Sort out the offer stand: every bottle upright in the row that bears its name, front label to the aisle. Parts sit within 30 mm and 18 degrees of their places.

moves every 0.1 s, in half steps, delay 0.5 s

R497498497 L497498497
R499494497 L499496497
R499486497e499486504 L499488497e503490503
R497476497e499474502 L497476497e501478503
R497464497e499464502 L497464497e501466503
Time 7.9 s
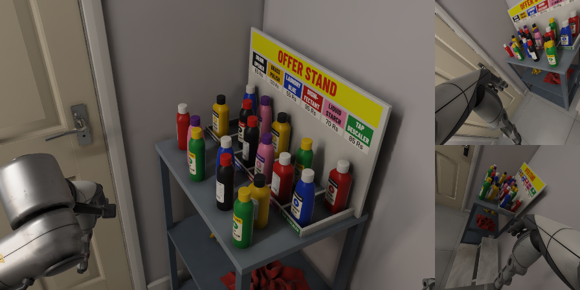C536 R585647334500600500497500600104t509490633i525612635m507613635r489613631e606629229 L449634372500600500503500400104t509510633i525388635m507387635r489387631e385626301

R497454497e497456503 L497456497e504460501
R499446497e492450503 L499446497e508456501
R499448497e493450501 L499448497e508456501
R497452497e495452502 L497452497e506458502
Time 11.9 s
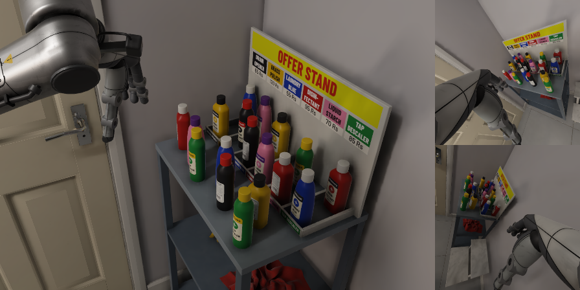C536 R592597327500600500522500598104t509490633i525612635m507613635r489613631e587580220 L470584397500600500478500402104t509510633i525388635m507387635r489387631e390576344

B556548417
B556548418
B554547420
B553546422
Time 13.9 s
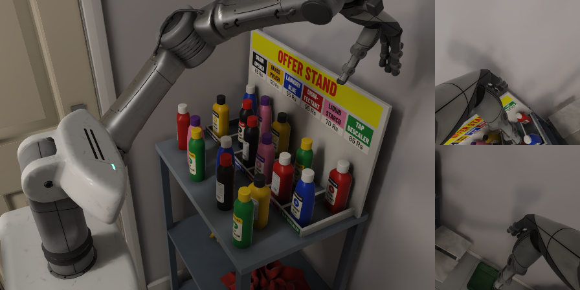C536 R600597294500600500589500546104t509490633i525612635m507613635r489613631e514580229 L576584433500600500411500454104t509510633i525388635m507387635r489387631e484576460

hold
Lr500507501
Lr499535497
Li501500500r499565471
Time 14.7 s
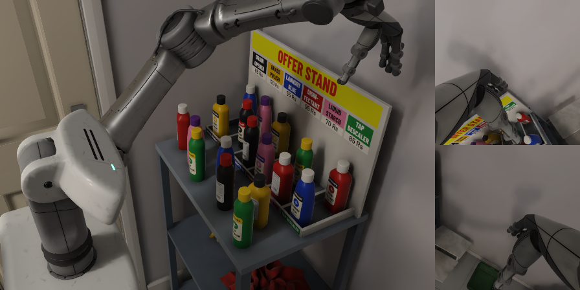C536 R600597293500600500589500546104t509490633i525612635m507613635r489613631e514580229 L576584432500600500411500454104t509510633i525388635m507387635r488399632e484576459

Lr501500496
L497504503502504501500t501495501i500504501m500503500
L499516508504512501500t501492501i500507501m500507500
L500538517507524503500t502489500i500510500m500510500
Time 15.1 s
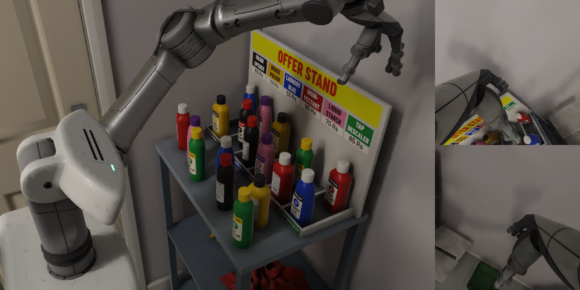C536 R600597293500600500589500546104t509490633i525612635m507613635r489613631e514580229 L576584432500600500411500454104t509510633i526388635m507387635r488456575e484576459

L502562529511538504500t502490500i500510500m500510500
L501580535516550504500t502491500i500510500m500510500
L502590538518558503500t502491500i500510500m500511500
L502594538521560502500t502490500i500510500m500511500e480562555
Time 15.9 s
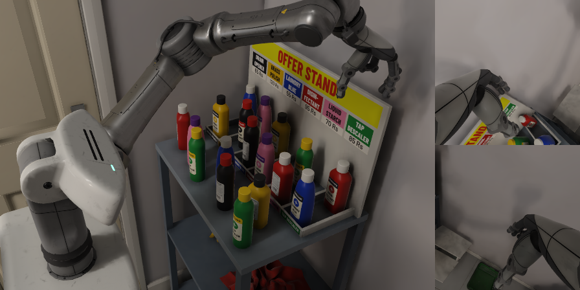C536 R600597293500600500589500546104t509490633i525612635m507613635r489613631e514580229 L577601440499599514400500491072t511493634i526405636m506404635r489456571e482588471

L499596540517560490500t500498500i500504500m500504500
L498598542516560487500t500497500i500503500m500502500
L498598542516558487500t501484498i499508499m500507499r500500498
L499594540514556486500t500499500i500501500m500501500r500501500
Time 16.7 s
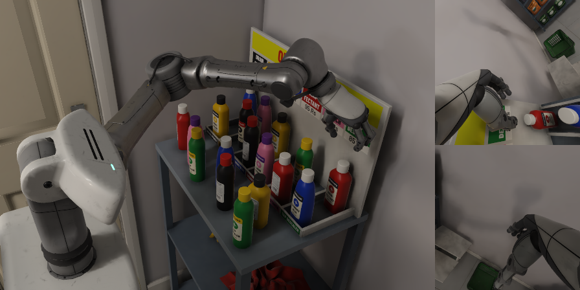C536 R600597293500600500589500546104t509490633i525612635m507613635r489613631e514580229 L580643457530590530429500571045t514479634i525418636m506417635r489456571e468617490

L498510506e500504500
hold
hold
hold
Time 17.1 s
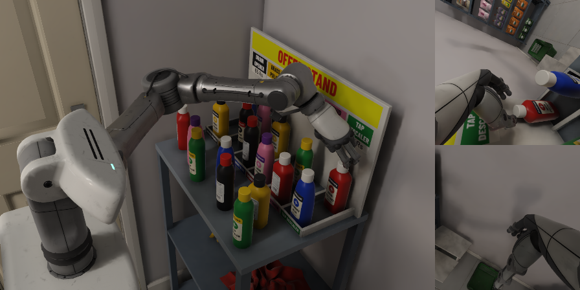C536 R600597294500600500589500546104t509490633i525612635m507613635r489613631e514580229 L581658463546585523454501589047t514480634i526418636m506418635r489457571e464628493

hold
hold
L496496499
hold
L496496500
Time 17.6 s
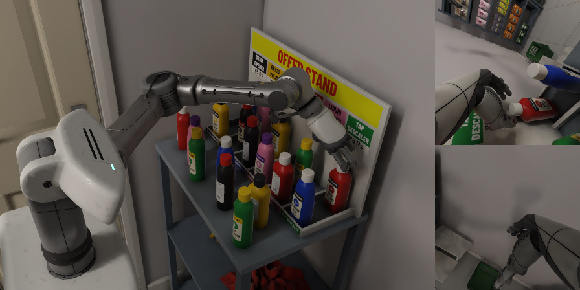C536 R600597293500600500589500546104t509490633i525612635m507613635r489613631e514580229 L581659464548585522457501590047t513481634i526418636m506417635r489456571e464628494

L496498500
hold
L499500502t500498500i500503499m500501500
L512512507t501495500i500506499m500505500
L525526514t501492500i500509500m500508500
L521532513t502490500i500510500m500510500
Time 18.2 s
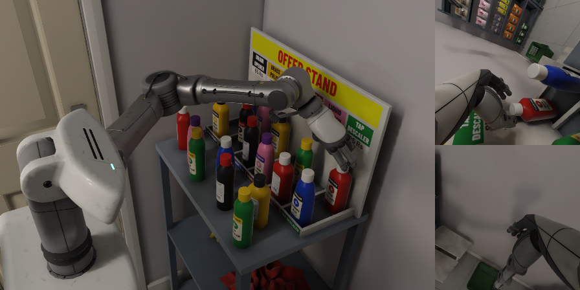C536 R600597293500600500589500546104t509490633i525612635m507613635r489613631e514580229 L581659464548585522457500590047t513481634i526418636m506417635r489456571e464628494

L507526505t502490500i500510500m500511500
L498518499t501492501i500502500m500505500
L496510500t500499499i500501499m500501499
Lt501488496i499506498m500506497r500500498
Lt502478492i498513496m500512495r500500497
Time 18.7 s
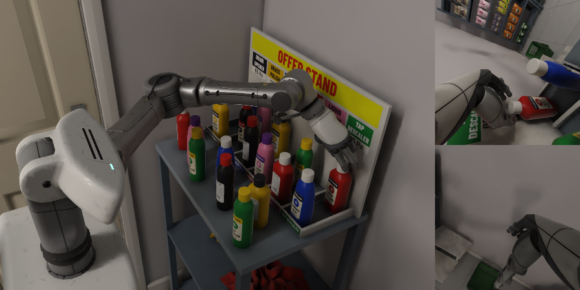C536 R600597293500600500589500546104t509490633i525612635m507613635r489613631e514580229 L584663466548585522457501590034t514475634i526425635m506424635r489456571e467631493

Lt503473490i498515496m500514495r500500497
Lt502474491i498514496r500500497
Lt502473491i498514496r500500497
Lt502473490r500500497
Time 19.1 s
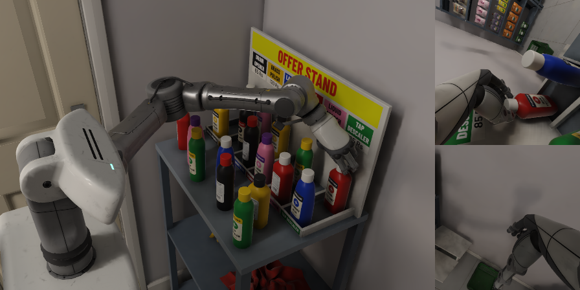C536 R599597293500600500589500546104t509490633i525612635m507613635r489613631e514580229 L585666466548585522457501590026t515470634i526429635m506428635r489456571e467632493

L498494499t502473490r500499497
L498482499t502472490r500499497
L498458499t502473490r500499497
L496438500501500498500t502473490m499514494r500499497
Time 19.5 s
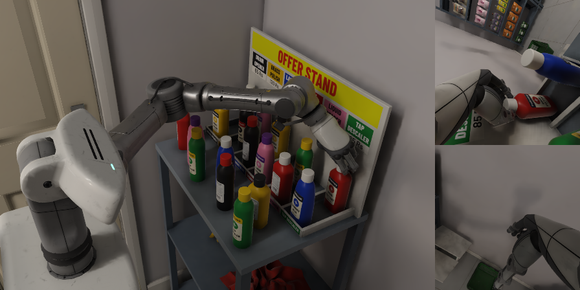C536 R600597293500600500589500546104t509490633i525612635m507613635r489613631e514580229 L585666466548585522457501590023t515469634i526431635m507430635r489456567e467632493

L494448500t502473490
Lt502473490r500499499
Lt502473490r500499499
Lt502473490
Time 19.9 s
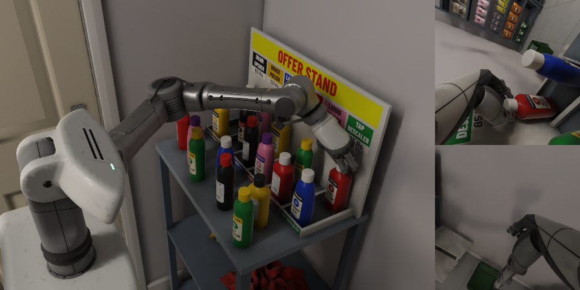C536 R600597294500600500589500546104t509490633i525612635m507613635r489613631e514580229 L585664466547585522457500590023t515469634i526431635m507429635r489455563e467630492

Lt502473490
L496496499t502473490
Lt502473490
L494494498t502473490
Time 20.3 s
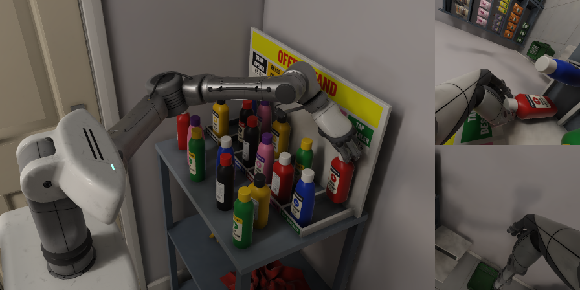C536 R599597293500600500589500546104t509490633i525612635m507613635r489613631e514580229 L585656466548585522457500590023t515469634i526431635m506430635r489454561e467628492

L496496499t502473490
Lt502473490
Lt502473490
Lt502473490
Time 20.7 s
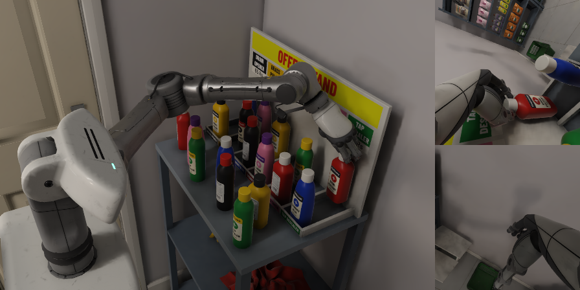C536 R600597293500600500589500546104t509490633i525612635m507613635r489613631e514580229 L585656466548585522457500590023t515469634i526431635m506430635r489454560e467628492

L497488503499500502500t502473490
L500468511497500507500t502473490e522478489
L499442514494500509500t502473490e520464487
L488418514t502473490
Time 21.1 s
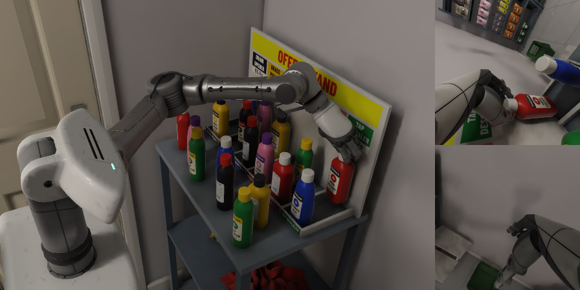C536 R600597293500600500589500546104t509490633i525612635m507613635r489613631e514580229 L585656466548585522457500590023t515469634i526431635m506430635r489454560e467628492

L476400516500498500500t502473490
L468386522t502473490
L464382531500496500500t502473490
L460388546t502473490e488450491
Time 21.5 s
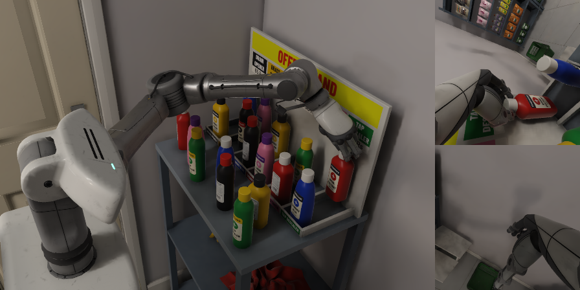C536 R600597294500600500589500546104t509490633i525612635m507613635r489613631e514580229 L585653467545587521457500590023t515469634i526431635m506430635r489454560e470624491

L454410566500496500500t502473490e484458496
L445442588t502473490e475476503
L442480602500498500500t502473490e470496510
L444514603500498500500t502473490e466510515
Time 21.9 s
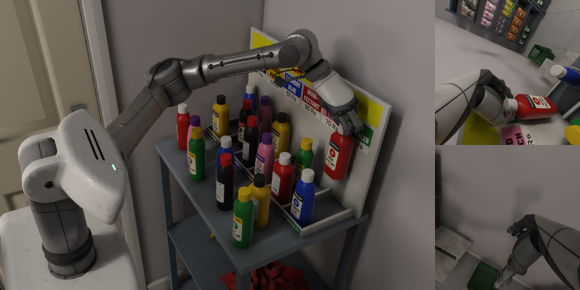C536 R600597293500600500589500546104t509490633i525612635m507613635r489613631e514580229 L580631472544587521457501590023t515469634i526431635m506430635r489454560e468614490

L454552589t502473490e465526518
L470588565t502473490e468542520
L486612542500498500500t501473490e473552519
L495622524t501473490e478556517
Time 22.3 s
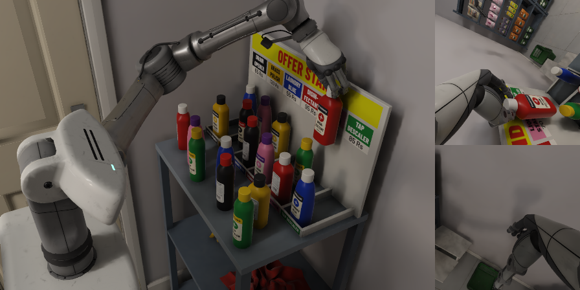C536 R600597293500600500589500546104t509490633i525612635m507613635r489613631e514580229 L571616487544587521455501589023t515469634i526431635m506430635r489454560e461609491

L499620514502498501500t501473490e484554513
L498614510t501473490e487552510
L500598506t501473490i497514495e493544506
L499572502t501473490e497534503
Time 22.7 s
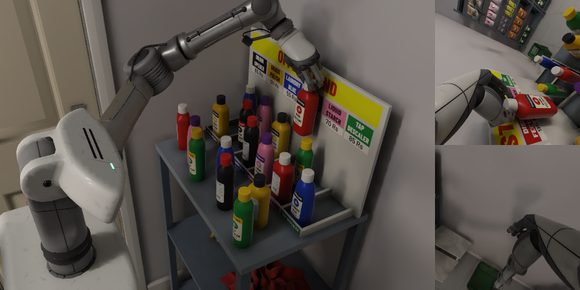C536 R599597294500600500589500546104t509490633i525612635m507613635r489613631e514580229 L563630504544587521454501589023t515469634i526431635m506430635r489454560e454617495

L498550499t501473490e506526502
L499530497t501473490e502516501
L497518497t501473490e506510500
Lt501473490e503502499
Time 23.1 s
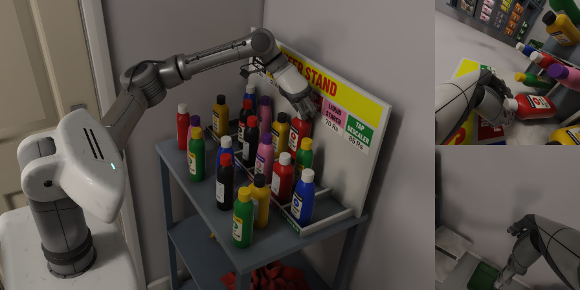C536 R600597294500600500589500546104t509490633i525612635m507613635r489613631e514580229 L563655508543587523453501588023t515469634i526431635m506430635r489454560e450627497

Lt501473491m500513495
Lt501473490
Lt501473490
L497502501t500485496i499508498m500507498
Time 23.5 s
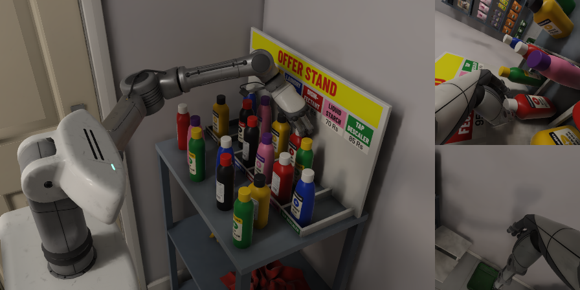C536 R600596294500600500589500546104t509490633i525612635m507613635r489613631e514580229 L563666508543587522453501588023t515469634i525430635m506430635r489454560e449630498

L497500501t500499500i500501500m500501500
Lt500501500i500499500m500499500
hold
L496498500t500500499i500499500m500499500
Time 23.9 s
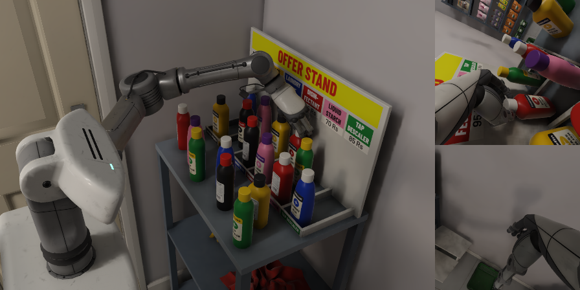C536 R600597293500600500589500546104t509490633i525612635m507613635r489613631e514580229 L563666508543587523453501588023t515469634i525431635m506430635r489454560e449631498

L493490497t500501500i500499500
L488476493498502499500t499504500i500496500m500496500
L480452486498504499500t499508500i500491500m500491499r500502505
L473438470499506497500t499509500i500491500m501489499
L475432445500510496500t499506500m501494500r500501507
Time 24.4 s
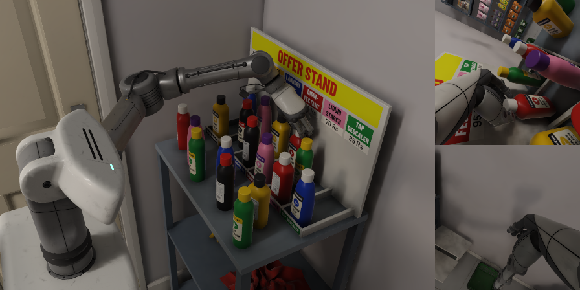C536 R600597293500600500589500546104t509490633i525612635m507613635r489613631e514580229 L563666508543587523453501588027t515471634i525429635m506428635r489454560e449631498

L481448424501514496500r500501506e483476500
L492480413503512497500r500501505
L500506418503510497500r500501503
L503518443503506497500r500500502
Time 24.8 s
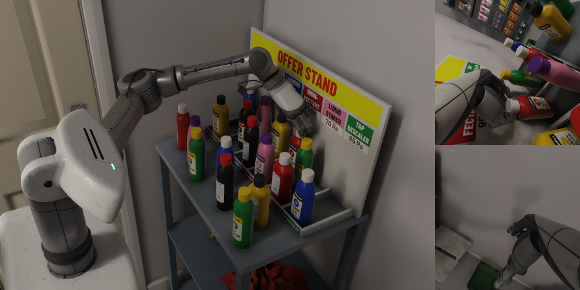C536 R600597294500600500589500546104t509490633i525612635m507613635r489613631e514580229 L561659506544587521454502589039t514477634i525422635m506422635r489455563e445627498

L504516469
hold
L497500497
hold
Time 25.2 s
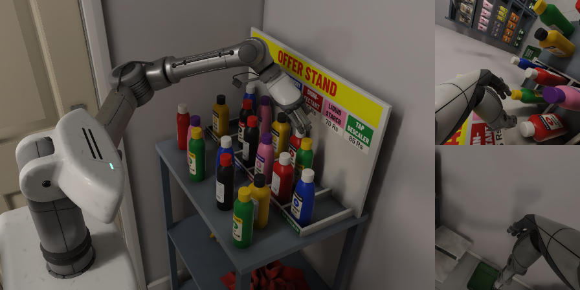C536 R599597293500600500589500546104t509490633i525612635m507613635r489613631e514580229 L558652490548586519462501592047t513481634i525418635m507418635r489457570e442624498

hold
L515514506t500497500i500502500m500503500
L529530509t501494500i500506500m500506500
L523534507t501491500i500509500m500509500
